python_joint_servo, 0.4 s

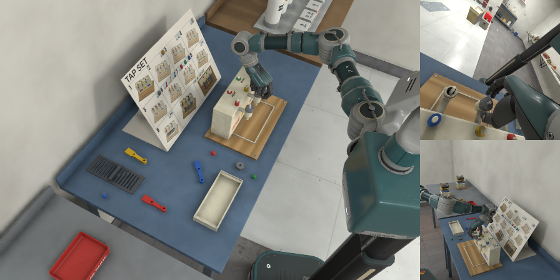R joints 76 83 -94 72 106 -107 -161, 318 -547 987, 0 0 -100, -86 51 0, 38, tips 15 20 124, 24 73 125, 7 73 125, -10 40 66, -21 39 59. Torso joints 798. Base. Camera 469 510 2042, 1 -60 -80, -99 -11 7
arm.servo_j([1.324, 1.451, -1.644, 1.260, 1.844, -1.867, -2.808])
arm.gripper.move(0.038)
arm.move_thumb(0.015, 0.020, 0.124)
arm.move_index(0.024, 0.073, 0.125)
arm.move_middle(0.007, 0.073, 0.125)
arm.move_ring(-0.010, 0.040, 0.066)
arm.move_little(-0.021, 0.039, 0.059)
torso.move(0.798)
base.move(0.000, 0.000, 0.000)

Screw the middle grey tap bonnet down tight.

arm.servo_j([1.318, 1.442, -1.637, 1.298, 1.761, -1.890, -2.910])
arm.gripper.move(0.025)
arm.move_thumb(0.015, 0.024, 0.124)
arm.move_index(0.024, 0.066, 0.125)
arm.move_middle(0.007, 0.064, 0.125)
